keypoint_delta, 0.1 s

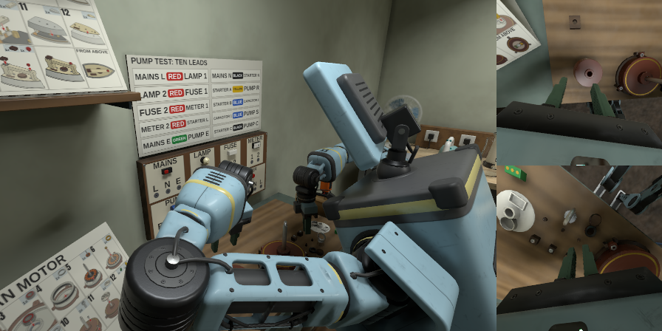R 224 560 884, 9 100 -3, 7 -3 -100, 14. L -58 431 611, -14 97 21, 84 0 54, 45. Base. Camera 651, 0 33 94, 100 -1 0

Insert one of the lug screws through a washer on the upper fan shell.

R521501554494499503482501503 L500500500 B500500500
